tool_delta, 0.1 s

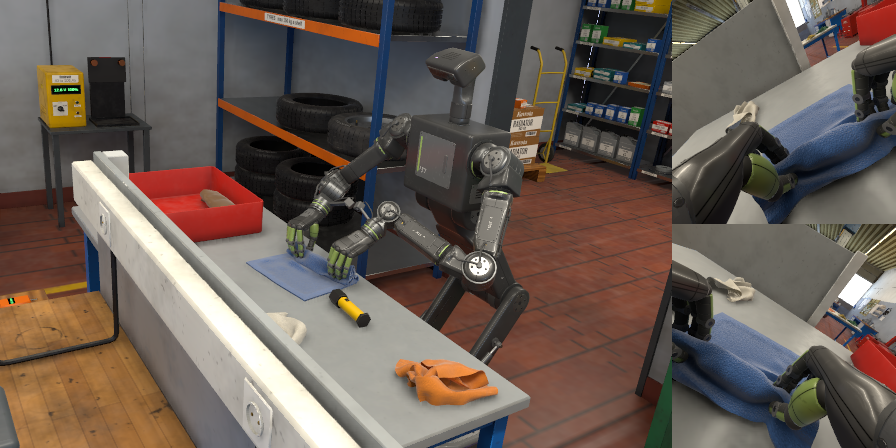R -41 791 1813, -7 95 -29, -74 -25 -63, 13, tips 16 23 125, 23 51 126, 4 52 127, -12 49 122, -28 49 109. L 59 791 1704, -29 96 -1, 74 23 63, 10, tips 16 -29 125, 21 -55 126, 4 -53 127, -13 -49 122, -28 -49 109. Base. Camera 1670, 3 36 93, 100 -8 0

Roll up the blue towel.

R499500500501500500487t501520495i497488496m500494497r500498499 L500499499499500500490t501482495i499511496m501507497r500502499l500500500 B500500500
